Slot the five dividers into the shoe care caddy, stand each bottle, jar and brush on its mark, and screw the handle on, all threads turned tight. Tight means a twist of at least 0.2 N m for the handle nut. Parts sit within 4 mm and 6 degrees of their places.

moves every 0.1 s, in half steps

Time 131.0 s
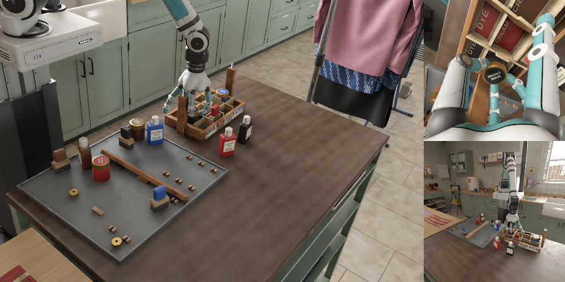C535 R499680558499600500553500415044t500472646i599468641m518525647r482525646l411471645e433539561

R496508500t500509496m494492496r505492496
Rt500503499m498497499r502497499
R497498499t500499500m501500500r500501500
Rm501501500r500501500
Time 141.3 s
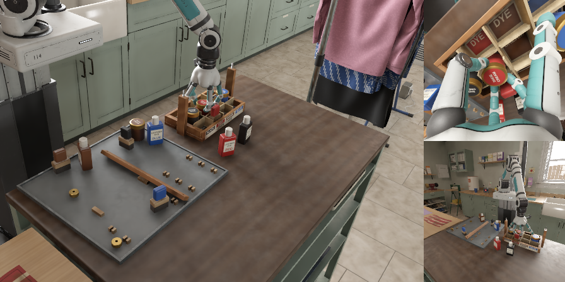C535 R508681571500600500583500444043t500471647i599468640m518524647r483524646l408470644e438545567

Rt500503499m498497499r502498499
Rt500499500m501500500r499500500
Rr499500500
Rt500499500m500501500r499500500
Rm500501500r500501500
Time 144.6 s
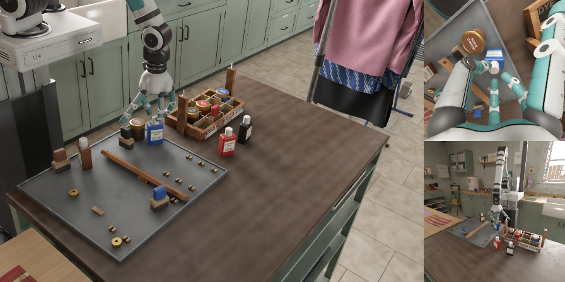C535 R471669529500600500587500451029t500478647i610464632m513518647r487518647l387463629e414524548

R496522500
R496520500
R497518499t500502500i503499497m499498500r501498500
R497512499t500505500m497496500r503495500
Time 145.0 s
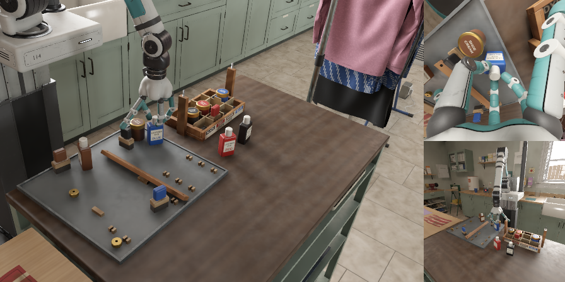C535 R471674529500600500587500451027t500479647i610464632m513517647r487518647l387463629e417526547

R497504499t500505500m497496500r503495500
Rt500505500m496495500r504495500
Rt500501500m496495500r504495500
Rt500501499m499498499r501499499
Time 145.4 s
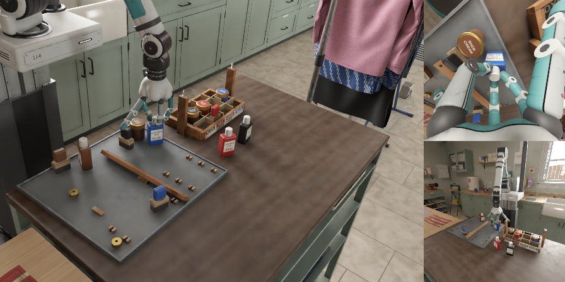C535 R471674529500600500587500451019t500482648i610464631m510514648r490513648l387463629e417526547

Rt500507496i501500499m496496496r503496496l501500501
R497498499t500512493i498501501m494493494r506493494l504501503
R498484501t500515492i495502504m492490493r507491493l507502506
R498464501i495502504r507491494l506502505
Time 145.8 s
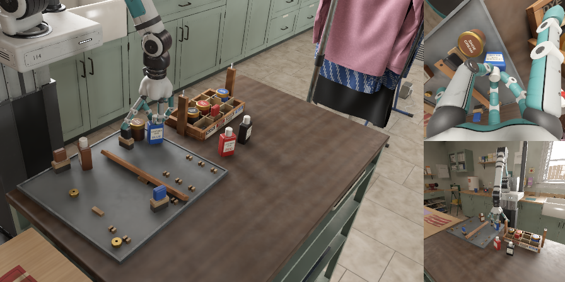C535 R471672529500600500587500451017t500484646i604466637m510514647r490513646l392465633e417526547

R496432500t500513493i496501503l506502505
R498404501t500511494i498500501m494490494r507492495l506502505
R502386506500498500500t500512493m493489493r507491494l506502504
R506380515500496500500i501500499l506502504
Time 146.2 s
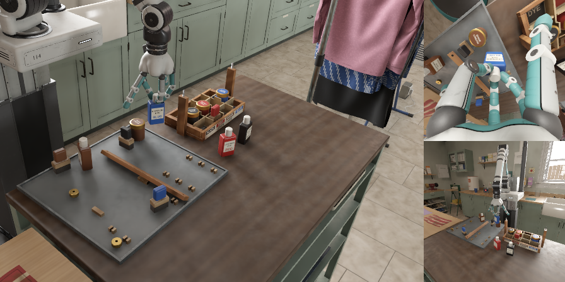C535 R471651530500600499588499452017t500484646i597468642m510514647r490513646l400467639e404518551

R516384530501492502500
R528396549501490502500l506502503
R541418570500486500500
R550442586500482500500l505502503
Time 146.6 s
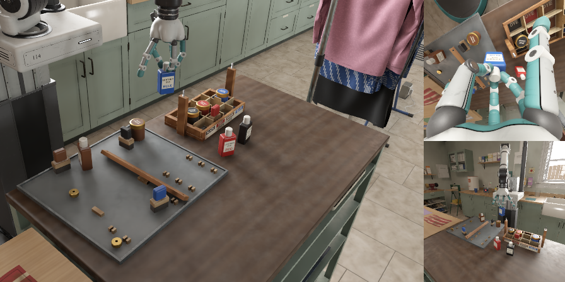C535 R479631543500600499592499460017t500484646i595469643m510513647r490513646l406469643e394513558

R554468597501480502500l505502503
R558490601503478501500
R559510603502478499500
R558524601502478499500
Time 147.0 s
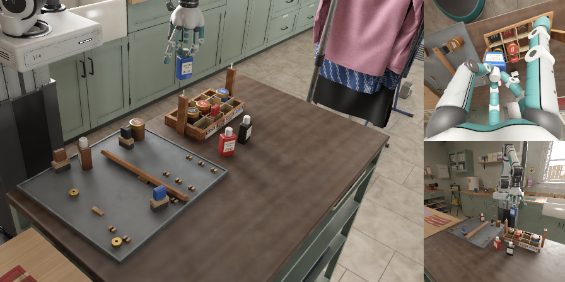C535 R492630565499600499597500475017t500484646i595469643m510513647r490513646l410471645e402516563

R556534600502478499500
R554542597501480497500
R553552593501480497500
R552560591502480499500
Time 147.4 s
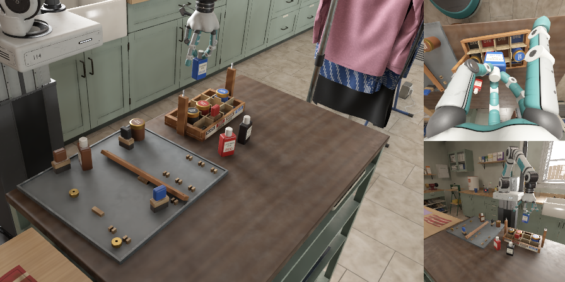C535 R504641587499600499600501491017t500484646i595469643m510513647r490513646l410471645e416524571

R551566587502482499500
R545570579501484497500
R534566562501486497500
R524556542501490497500
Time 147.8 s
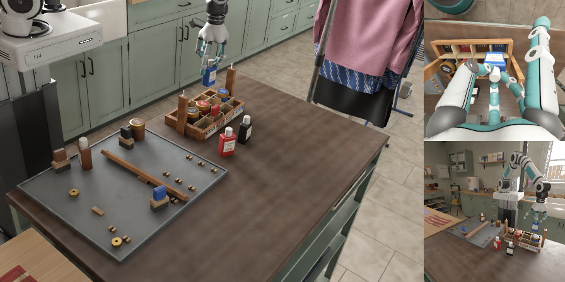C535 R513655603499600499600501503017t500484646i595469643m510513647r490513646l410471645e429537580

R513542523
R504530509502498499500
R498520501
R497510499
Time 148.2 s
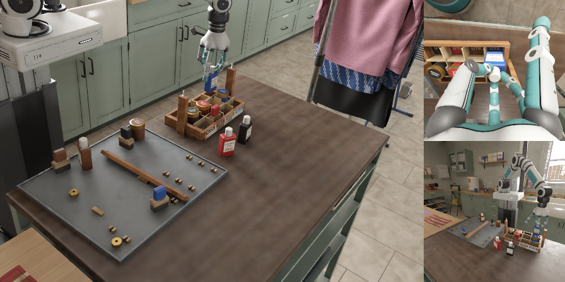C535 R515662605499600499600501504017t500484646i595469643m510513647r490513646l410471645e433542582

R497502499501500497500
hold
hold
R496506502
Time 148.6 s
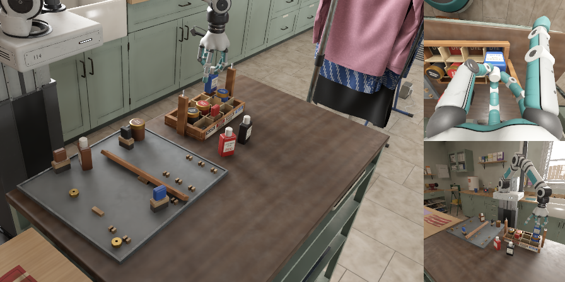C535 R515663605500600500600500504017t500484646i595469643m510513647r490513646l410471645e433542582

R496516502500502500500
R496526502
R497534499
R497532499
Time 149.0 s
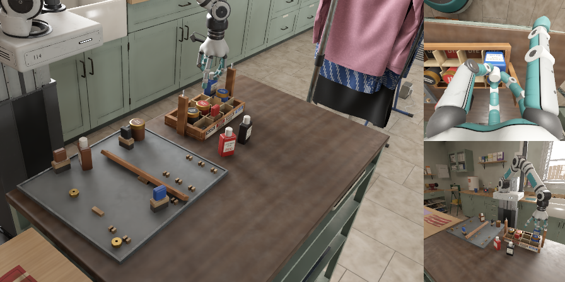C535 R515669605500600500600500503017t500484646i595469643m510513647r490513646l410471645e435545583

R496526500
R496516500
R497508499t500509495i503499498m495491495r505493496
R497500499t500503499i501500499m498497499r502498499
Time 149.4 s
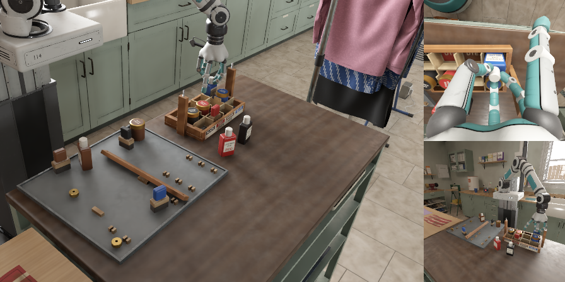C535 R515673605500600500600500503017t500483646i595469643m510513647r490513646l410471645e437547583

Rt500499500i501500500m500501500r500501500
Rm500501500
Ri502499499m501501499r500501499
Rt500499500r499501500
Rt500497500i503499498m502503500r498503500l496499498
